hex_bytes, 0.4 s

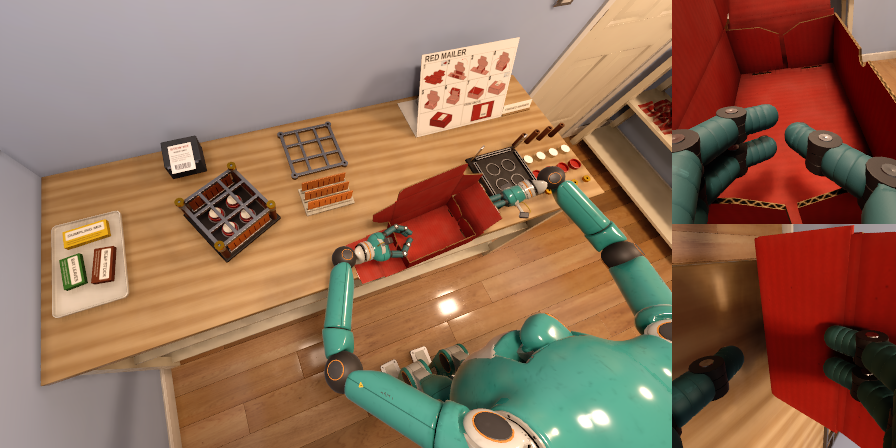R 546 878 444, -78 57 -28, -53 -82 -20, 52, tips 0 -35 146, 12 34 147, -12 34 147. L 306 892 355, 91 19 38, 35 18 -92, 4, tips 0 9 142, 12 -12 145, -12 -12 145. Base. Camera 974, 8 91 40, 100 -8 0

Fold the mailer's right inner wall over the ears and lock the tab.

7FB8018118118037EC941800800800800800800800800800800800800800800800D188008788248007D480D8007D680D800800800
